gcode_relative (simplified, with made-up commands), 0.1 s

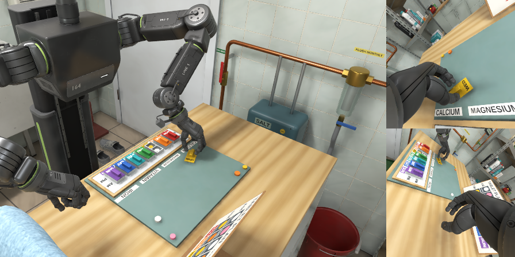R 465 -345 129, 0 0 -100, 50 87 0, 23, tips 13 21 105, 20 57 106, 6 57 105, -8 33 55, -18 33 50. L 492 95 40, 0 0 -100, -92 -39 0, 23, tips 12 -21 105, 20 -57 106, 6 -57 106, -8 -34 55, -19 -34 49. Base. Camera 967 -589 699, -47 68 -57, 80 60 5

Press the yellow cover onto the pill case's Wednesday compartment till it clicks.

T1 G91 G1 X0.0 Y0.0 Z0.0 A0.0 B0.0 C0.0 S23.8
T2 G91 G1 X0.3 Y-0.3 Z-1.7 A0.0 B0.0 C0.0 S23.3
